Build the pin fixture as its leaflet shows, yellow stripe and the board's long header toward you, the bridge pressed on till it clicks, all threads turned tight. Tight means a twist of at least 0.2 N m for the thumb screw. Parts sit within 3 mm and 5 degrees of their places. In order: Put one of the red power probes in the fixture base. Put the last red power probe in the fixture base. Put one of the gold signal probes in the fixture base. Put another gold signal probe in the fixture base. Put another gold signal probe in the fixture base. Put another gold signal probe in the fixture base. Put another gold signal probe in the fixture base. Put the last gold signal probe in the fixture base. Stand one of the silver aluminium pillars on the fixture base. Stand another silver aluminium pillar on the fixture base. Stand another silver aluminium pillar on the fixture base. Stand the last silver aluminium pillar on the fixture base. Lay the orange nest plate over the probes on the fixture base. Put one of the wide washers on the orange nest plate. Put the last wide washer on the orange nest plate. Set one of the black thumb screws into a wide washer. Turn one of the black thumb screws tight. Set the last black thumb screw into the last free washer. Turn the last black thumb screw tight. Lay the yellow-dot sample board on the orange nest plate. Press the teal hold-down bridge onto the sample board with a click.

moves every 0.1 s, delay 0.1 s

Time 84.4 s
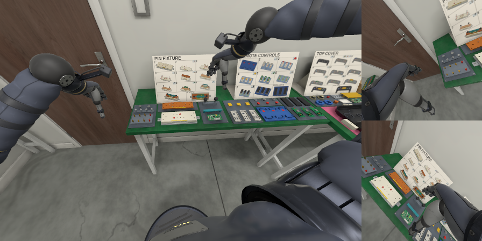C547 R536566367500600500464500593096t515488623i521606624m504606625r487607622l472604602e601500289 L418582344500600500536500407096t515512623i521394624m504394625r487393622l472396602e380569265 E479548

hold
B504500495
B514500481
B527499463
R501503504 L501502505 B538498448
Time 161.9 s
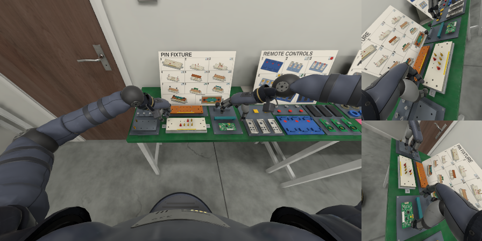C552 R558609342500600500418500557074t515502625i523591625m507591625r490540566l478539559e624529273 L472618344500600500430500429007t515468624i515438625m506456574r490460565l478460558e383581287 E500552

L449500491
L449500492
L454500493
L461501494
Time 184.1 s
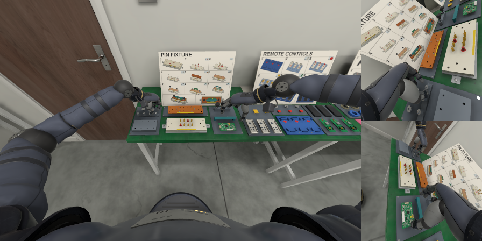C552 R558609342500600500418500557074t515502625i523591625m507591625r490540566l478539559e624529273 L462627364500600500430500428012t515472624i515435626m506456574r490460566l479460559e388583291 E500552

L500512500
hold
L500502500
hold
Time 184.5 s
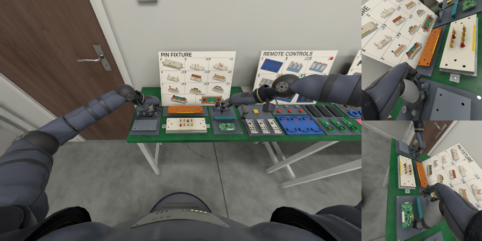C552 R558609342500600500418500557074t515502625i523591625m507591625r490540566l478539559e624529273 L462630364500600500430500428012t515472624i515435626m506456574r490460566l479460559e389584291 E500552

Lt500496500i501506500
hold
Lt500496500i501506500
Lt500496500i501506500
Lt500496500i500505500
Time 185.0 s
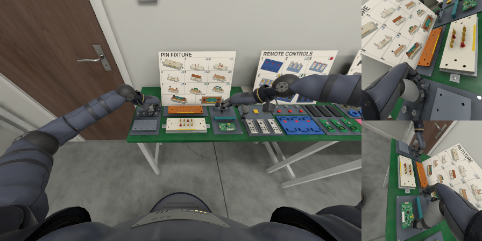C552 R558609342500600500418500557074t515502625i523591625m507591625r490540566l478539559e624529273 L462630364500600500430500428003t515467624i516442626m506456574r490460566l479460559e389585291 E500552

Lt500496500i500506500
Lt500497499i500505498m500500499
Lt501493497i502509496m500500497r500500497l500500498
Lt501490496i502510495
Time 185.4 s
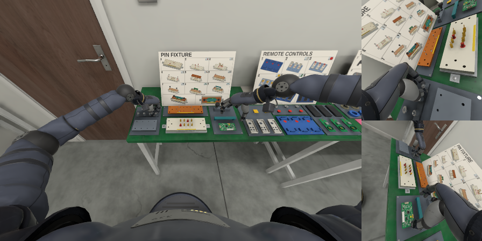C552 R558609342500600500418500557074t515502625i523591625m507591625r490540566l478539559e624529273 L462630364500600500430500428002t515467624i516444626m506456573r490460565l479460559e389584291 E500552

Lt501490497m500500497r500500497l501500497
Lt501489497i502510497m500500497r500500497
Lm500500497r500500497l501499498
Lm500500497r500500497l500500498
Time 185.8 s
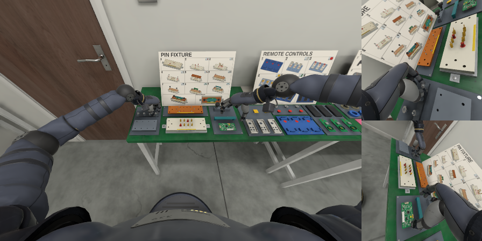C552 R558609342500600500418500557074t515502625i523591625m507591625r490540566l478539559e624529273 L462630364500600500430500428001t515465624i517443626m506456569r490460562l479460555e389585291 E500552

hold
Lt501491498i501511496m500500497r500499497l500500498
L500497499
L500492500m500500497r500499497l500499498e498494502
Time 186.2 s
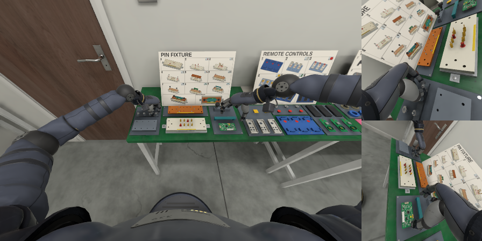C552 R558609342500600500418500557074t515502625i523591625m507591625r490540566l478539559e624529273 L462630364500600500430500428001t515465624i517444626m506456566r490459558l479460553e389584291 E500552

L500484500e497490503
L500476500t502490497m500499497r500499498
L505472498l500499499
L512473495
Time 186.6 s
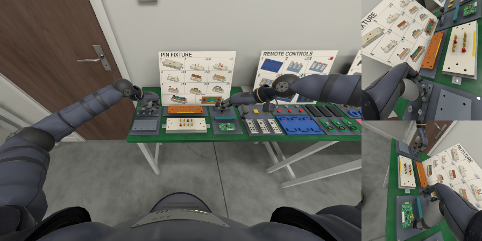C552 R558609342500600500418500557074t515502625i523591625m507591625r490540566l478539559e624529273 L464619363500600500430500428002t515465624i517444626m506455563r490458556l478459551e388580292 E500552

L523480492r499498499
L535490489
L544498485
L549500483
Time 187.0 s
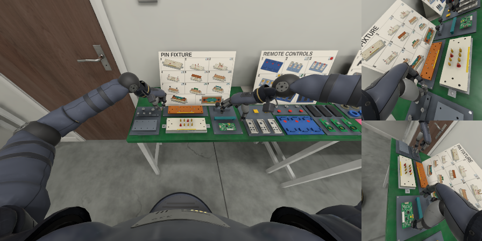C552 R558609342500600500418500557074t515502625i523591625m507591625r490540566l478539559e624529273 L477615359500600500430500428002t515465624i517444626m506455563r490457556l478458551e394580298 E500552

L552500482
L552500482
L552500482e535503518
L552500482
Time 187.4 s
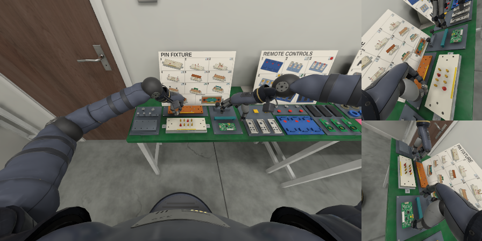C552 R558609342500600500418500557074t515502625i523591625m507591625r490540566l478539559e624529273 L499615351500600500430500428002t515465624i517444626m506455563r490457556l478458551e408582305 E500552

L551500483
L550500483
L546501484
L538503486
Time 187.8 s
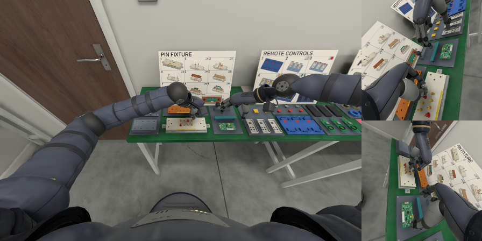C552 R558608342500600500418500557074t515502625i523591625m507591625r490540566l478539559e624529273 L520615344500600500430500428002t515465624i517444626m506455563r490457556l478458551e426584310 E500552

L527508490
L515515494
L506518498
L501514499
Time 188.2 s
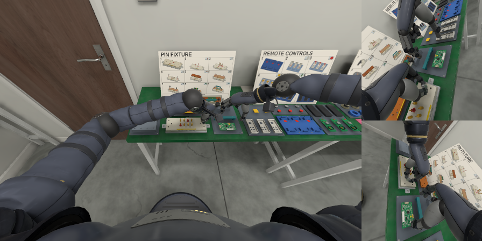C552 R558608342500600500418500557074t515502625i523591625m507591625r490540566l478539559e624529273 L528621341500600500430500428002t515465624i517444626m506455563r490457556l478458551e433587310 E500552

L500508500
L500505500
hold
hold
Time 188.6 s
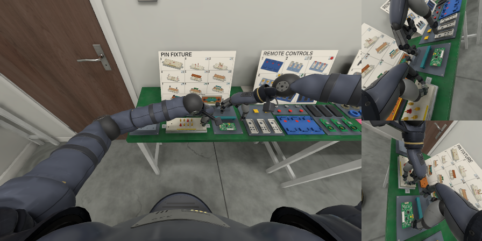C552 R558608342500600500418500557074t515502625i523591625m507591625r490540566l478539559e624529273 L529623341500600500430500428002t515465624i517444626m506455563r490457556l478458551e433589309 E500552

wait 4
L499502500
L499504500
L500505500
L500504500
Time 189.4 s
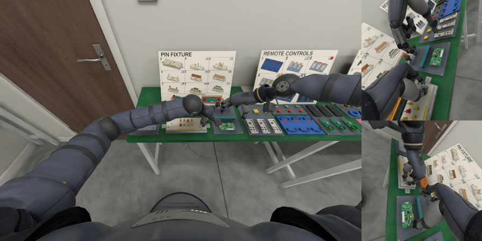C552 R558608342500600500418500557074t515502625i523591625m507591625r490540566l478539559e624529273 L528625341500600500430500428002t515465624i517444626m506455563r490457556l478458551e433589309 E500552

L500504500
L500504500t503490497
hold
hold
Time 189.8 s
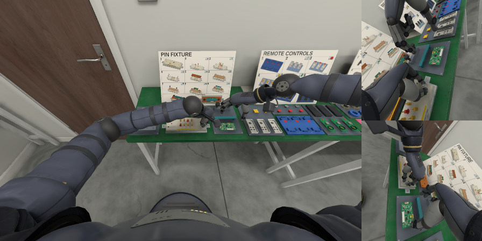C552 R558608342500600500418500557074t515502625i523591625m507591625r490540566l478539559e624529273 L529626341500600500430500428002t516465624i517444626m506455563r490457556l478458551e433590309 E500552

hold
L500501499
L500503499e499498501
hold
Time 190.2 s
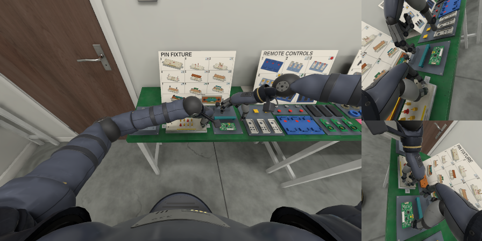C552 R558608342500600500418500557074t515502625i523591625m507591625r490540566l478539559e624529273 L529627341500600500430500428002t516465624i517444626m506455563r490457556l478458551e433590309 E500552

Lt501493498i501508498
L500500500t500498499i500503499
Lt500501500i500499500
Lt500502500i500498500
